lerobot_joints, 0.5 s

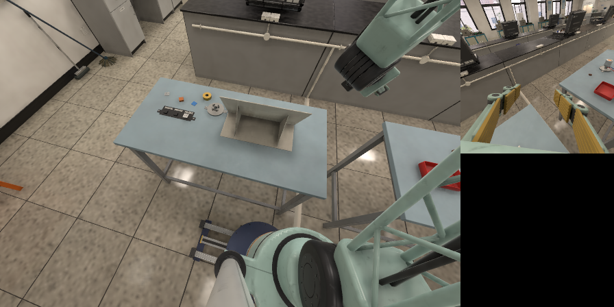R joints -5 18 146 -134 46 2, 690 -114 1232, 72 -46 -53, -64 -73 -23, 95. Torso joints 219. Base. Camera 43 228 1629, 46 13 -88, 27 -96 0
{"j1.pos": -5.5, "j2.pos": 18.2, "j3.pos": 145.7, "j4.pos": -133.7, "j5.pos": 46.3, "j6.pos": 2.3, "grip.pos": 54, "t1.pos": 218.6, "forward.pos": 0.0, "left.pos": 0.0, "turn_left.pos": 0.0}

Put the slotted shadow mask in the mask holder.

{"j1.pos": -17.4, "j2.pos": 21.3, "j3.pos": 144.9, "j4.pos": -129.9, "j5.pos": 47.8, "j6.pos": 1.8, "grip.pos": 51, "t1.pos": 218.6, "forward.pos": 0.0, "left.pos": 0.0, "turn_left.pos": 0.0}
